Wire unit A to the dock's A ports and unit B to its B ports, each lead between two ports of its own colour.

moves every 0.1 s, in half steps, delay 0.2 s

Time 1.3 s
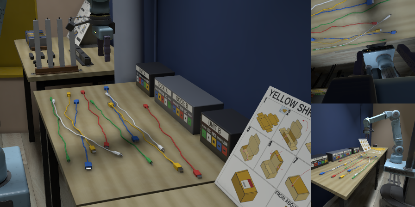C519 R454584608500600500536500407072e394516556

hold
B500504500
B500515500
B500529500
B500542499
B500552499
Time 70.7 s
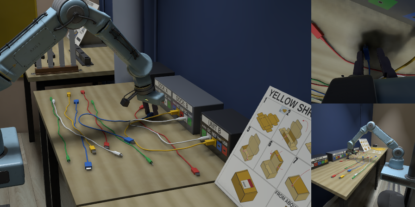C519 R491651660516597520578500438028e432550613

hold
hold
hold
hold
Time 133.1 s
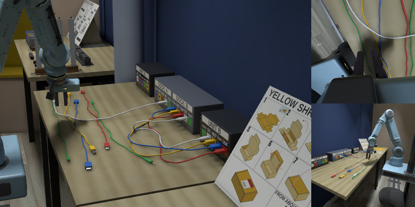C519 R410638643496597525598500518019e400521585

B500530500
B500542500
B500551500
B500557500
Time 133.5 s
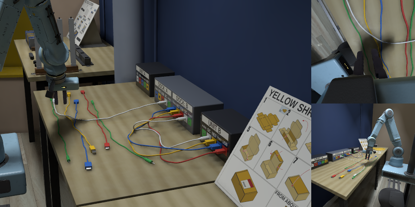C519 R407637651496597525598500518019e396521596

B500560500
B500562500
B500560500
B500556500
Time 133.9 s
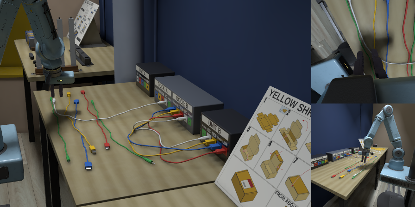C519 R398638675496597525598500518019e387521621

B500549500
B500541501
B500529501
B500518500
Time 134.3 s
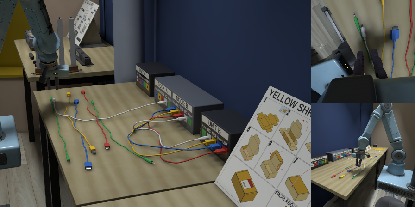C519 R389638699496597525598500519019e379521641

hold
hold
hold
hold
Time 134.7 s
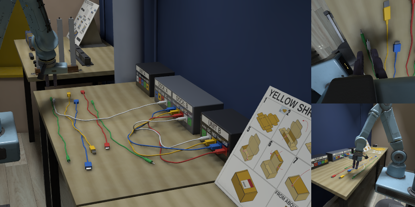C519 R388638703496597525598500518019e378521645

hold
R504520498
R508540496500498500500
R509554494
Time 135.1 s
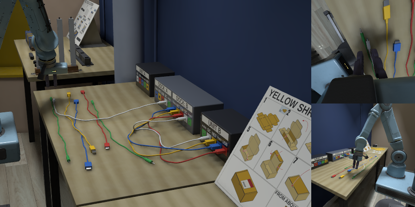C519 R388639703496597525598500518019e379522646

R506558495500498500500
R505550496
R503534499
R506518499
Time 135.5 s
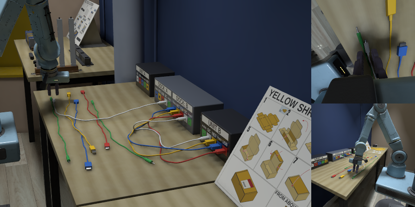C519 R390649702495597525598500520019e387527654

R513506502500500500497
R515500503
R515500503
R509506504
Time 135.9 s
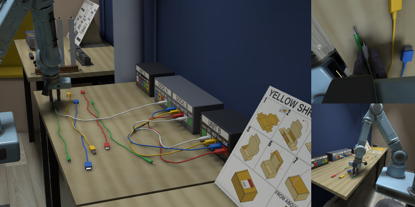C519 R392653702495597525598500520016e390529655

R502510504
R501508503
R501508503500500500484
hold
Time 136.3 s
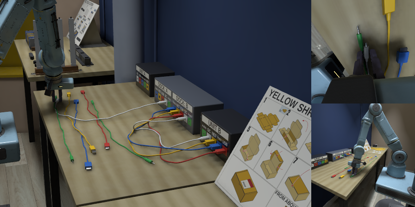C519 R393653702495597525598500520016e391530656

hold
hold
hold
hold
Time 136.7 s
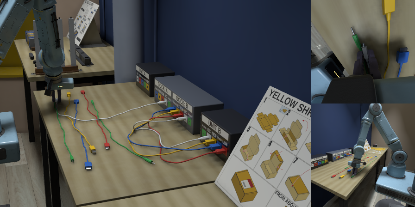C519 R393653702495597525598500520011e391530656

hold
hold
R501482506501502498500
R504458508501506498500
R514438515500518500500
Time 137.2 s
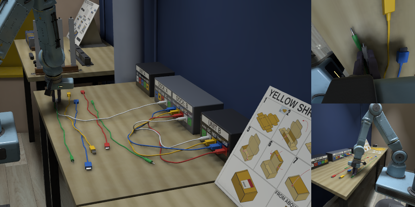C519 R393652703495597525598500519010e389529655

R529432522500530500500
R541440533500536500500
R549456541502536501500
R558476550502536501500
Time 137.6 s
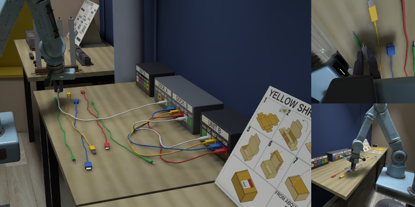C519 R397640706500597526600499503010e381523650

R566488555500536500500
R571496559498538499500
R573500560500538500500
R571500559501536498500
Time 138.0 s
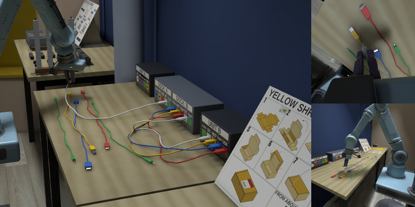C519 R411635718506597525597500476010e382526658

R574500558501536498500
R573500560500536500500
R573500560500536500500
R571500559501538498500
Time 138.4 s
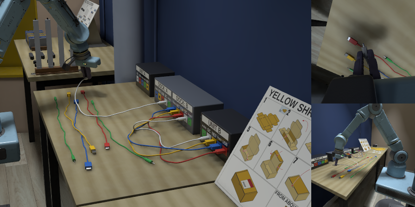C519 R426635730513597523587500450010e386534670

R571500559501538498500
R571500559500536500500
R571502559500536500500
R566508553501536498500
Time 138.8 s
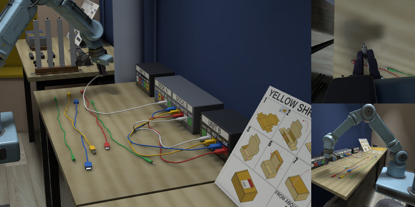C519 R444635745519597517567500426010e389544682

R559518545501534498500
R551534532501532498500
R545548523500528500500
R540542516500522500500
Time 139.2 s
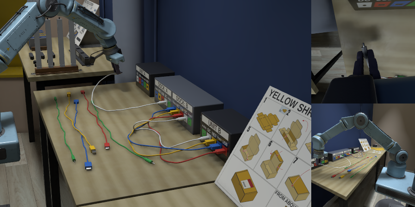C519 R456638754523597513548500413010e394559693

R535528512500514500500
R520514506501506498500
hold
hold
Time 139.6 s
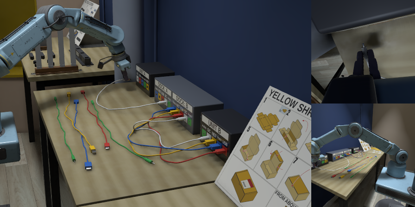C519 R464646758524597509535500406010e398569698

hold
R511498502
R521494505499500502500
R523496506
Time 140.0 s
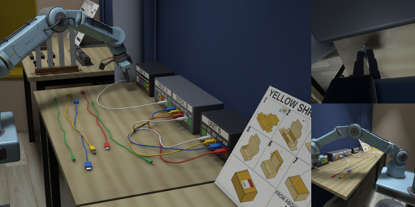C519 R464646758525596509535500406010e398570698

R519498508
R517498507
R517500504
R514500505
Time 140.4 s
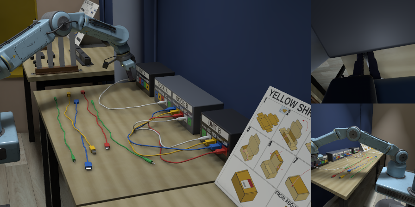C519 R468645759524597509535500406010e402575698

R514500505
R511500505501498498500
hold
hold
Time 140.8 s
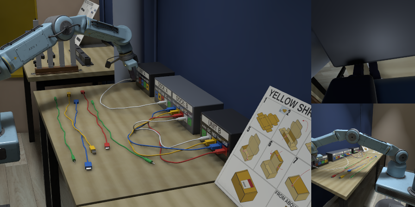C519 R470645760523597508535500406010e403578698

R517500507
R523500509
R519500508
hold
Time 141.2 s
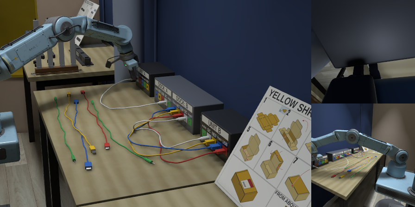C519 R471645760523597508535500406011e405581699

R508500503
R498500499
R496500499
hold
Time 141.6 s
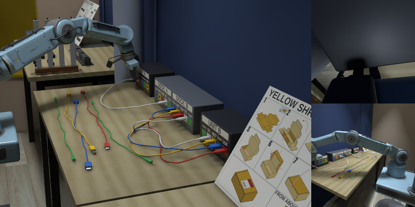C519 R471645760523597509536500407010e404579698

hold
R496498499500500500510
R496498499500500500505
hold
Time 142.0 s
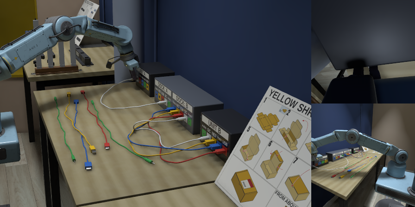C519 R471645760524597510536500407012e403578698

hold
R498496499
R496476499500502500500
R493454495500504500500
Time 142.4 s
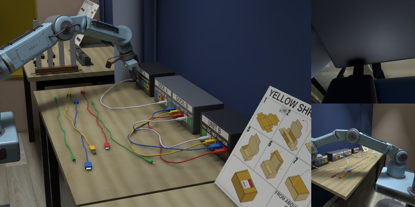C519 R471645760524597510536500407016e403577698

R494444467500512500500
R498452433499522502500
R505470409500526500500
R511492396500526500500
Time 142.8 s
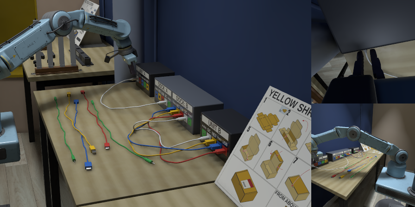C519 R470634753525597507527500404016e400566694

R513500390500524500500
R516500389500524500500
R516500389499524502500
R516502389499524502500
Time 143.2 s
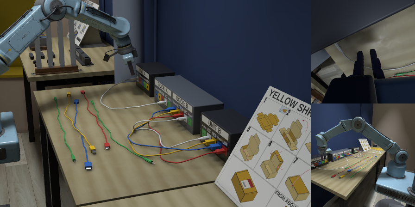C519 R473633730526596503509501400016e398553685

R514502391498524499500
R514500391498524499500
R514500391500524500500
R516502389500524500500
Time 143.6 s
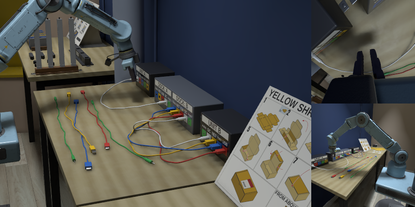C519 R475634709526596498493500400016e398546676

R514502388499524502500
R513502390499524502500
R514500391500524500500
R513500393500524500500
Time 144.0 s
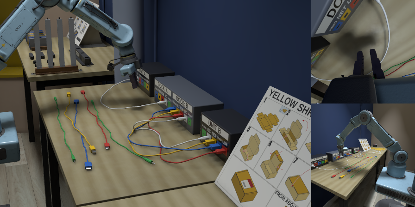C519 R479634685525597493475500403016e400541667

R514502391500524500500
R514502391500524500500
R514500388500524500500
R513500390500524500500
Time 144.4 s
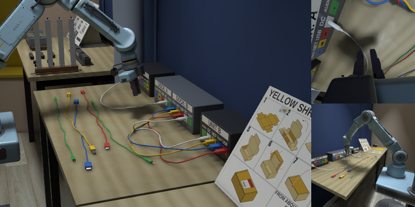C519 R482634661524597489458500409016e403539659

R512502391500524500500
R514502391498524499500
R514502391498524499500
R513502393500524500503
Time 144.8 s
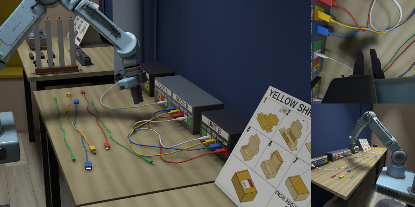C519 R485634634521597485440500420016e408539650

R513502390500524500503
R513502390500524500500
R514504391500524500500
R513506390500524500500
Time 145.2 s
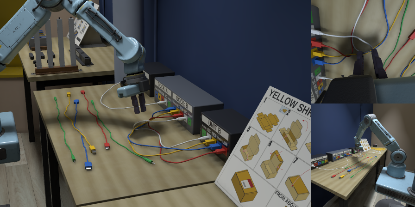C519 R488635614519596481428500430019e413542640

R513506390500524500500
R514506391500524500500
R514508391500524500500
R511508396500522500500
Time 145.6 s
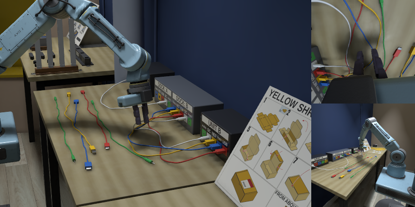C519 R491636587514597478416500446019e420547629

R510508412500518500500
R509506431500516500500
R504504462
R501500488
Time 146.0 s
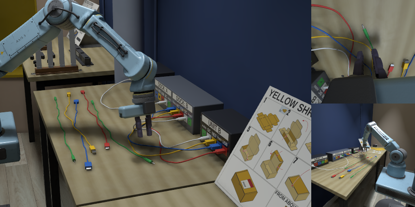C519 R494638568510597477409500459019e426554619

R500498500498500499500
R502500501
hold
R500502500500498500500
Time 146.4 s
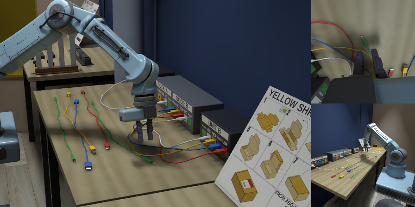C519 R494638566511597476408500460019e426555618

R501508498500492500500
R503516499500486500500
R504526498500478500500
R504534498500472500500
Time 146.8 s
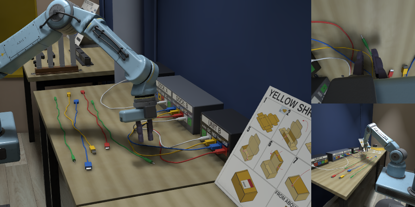C519 R494639566512597477410500457019e426555617

R503538495500470500500
R504540498500472500500
R504542498500482500500
R502540501
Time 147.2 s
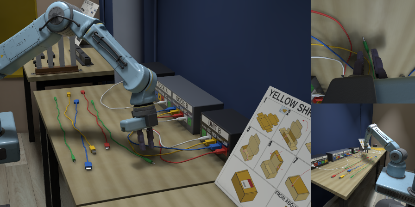C519 R495648565516597480422500437019e427557612

R500528500
R498516499
hold
hold
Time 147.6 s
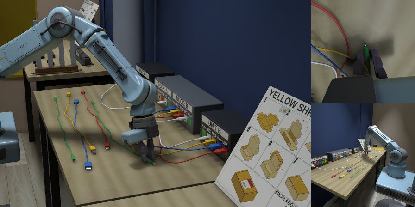C519 R495654565517597480424500435019e429560610

R502498501500500500491
R502500501500500500481
R500500500
hold
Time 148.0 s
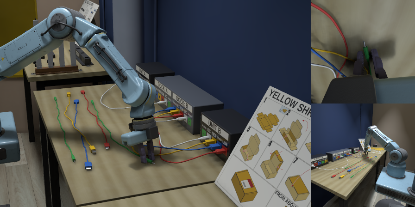C519 R496654565517597480424500435012e429560610

hold
hold
hold
hold
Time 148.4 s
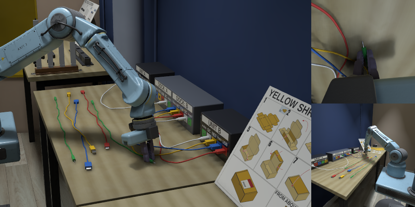C519 R495654565517597480424500435008e429560610

R500476500
R501450503500498500500
R500426510500494500500
R499424523500490500500
R497438554499480502500
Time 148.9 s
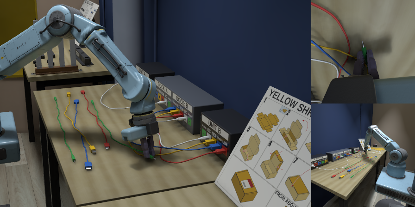C519 R495647566517597480425500434008e426555612

R498462584500470500500
R501480605500464500500
R497492607500466500500
R497500610500466500500
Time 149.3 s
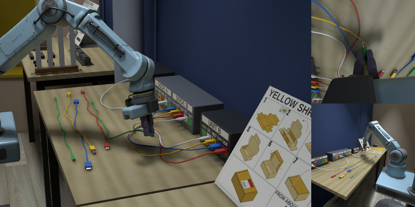C519 R495635579521596483437500422008e419546618

R498500608500466500500
R499500607500466500500
R498500608500466500500
R496500609500466500500
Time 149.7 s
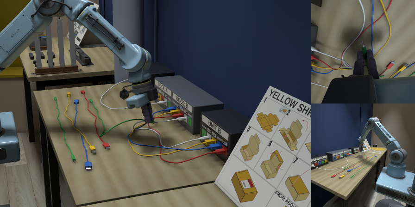C519 R494635606525596490462500407008e415542627

R497502607500466500500
R497500610500466500500
R497500607500466500500
R497500610501466498500
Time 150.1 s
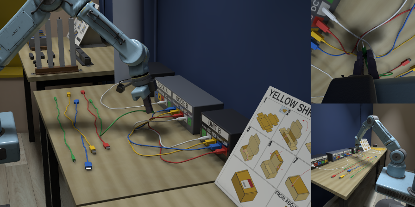C519 R494635626526596495484499401008e413540634

R498502608501466498500
R501506605500466500500
R504512597500466500500
R514530575500468500500
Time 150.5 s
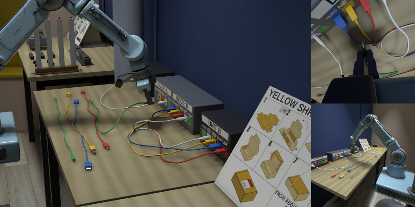C519 R493635652527596503512500401008e412541641

R524546550502470501500
R534544528503480499500
R535530517501488498500
R522514508
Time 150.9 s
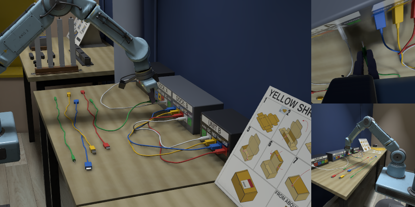C519 R498643665525596509533500406008e419548643

R509504501
hold
hold
hold
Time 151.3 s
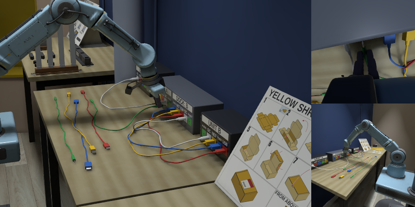C519 R500645666526596510535500406008e421551643

hold
R508500503
R514500507499498502500
R518502510
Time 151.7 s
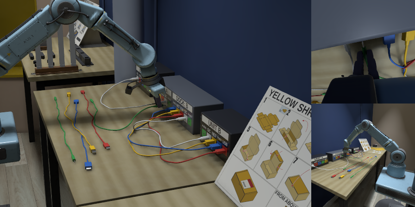C519 R502645666526596510535500406008e422552643

R517500507
R515500506
R514500505
hold
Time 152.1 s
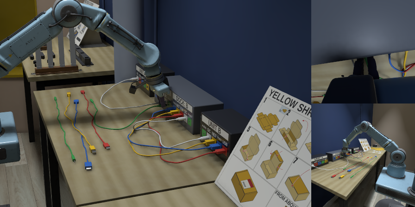C519 R504645667525596509536500407008e424555644

hold
hold
R509500504
R517500507
R522500508
